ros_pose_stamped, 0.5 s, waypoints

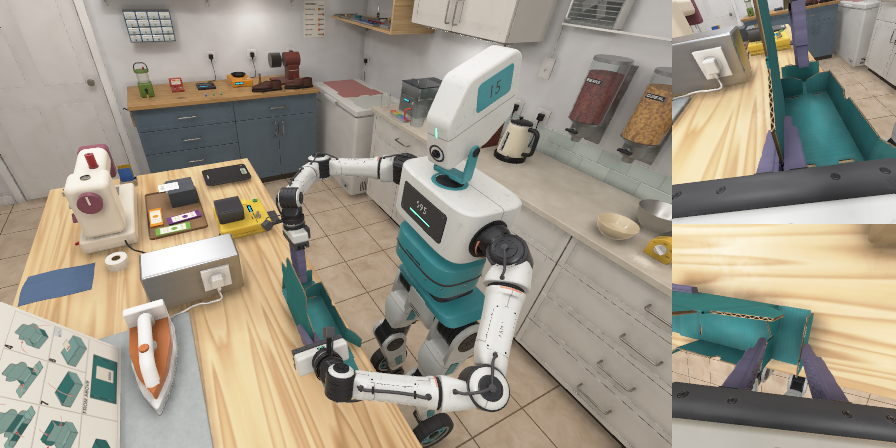R 475 -119 77, 0 27 -96, 1 -96 -27, 56. L 528 75 60, 3 -91 -42, -100 -2 -2, 2. Base. Camera 704 655 874, -33 -73 -59, -92 38 4
right_pose: {position: {x: 0.4752, y: -0.1187, z: 0.0770}, orientation: {x: -0.991, y: -0.007, z: 0.002, w: 0.134}}
right_gripper: {position: 0.0560}
left_pose: {position: {x: 0.5285, y: 0.0746, z: 0.0601}, orientation: {x: 0.600, y: -0.594, z: 0.388, w: 0.370}}
left_gripper: {position: 0.0025}
base: {forward: 0.0000, left: 0.0000, turn_left: 0.000}

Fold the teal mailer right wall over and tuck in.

right_pose: {position: {x: 0.4767, y: -0.1896, z: 0.0793}, orientation: {x: -0.976, y: -0.008, z: -0.001, w: 0.219}}
right_gripper: {position: 0.0105}
left_pose: {position: {x: 0.5282, y: 0.0711, z: 0.0590}, orientation: {x: 0.599, y: -0.592, z: 0.390, w: 0.372}}
left_gripper: {position: 0.0000}
base: {forward: 0.0000, left: -0.0002, turn_left: 0.000}
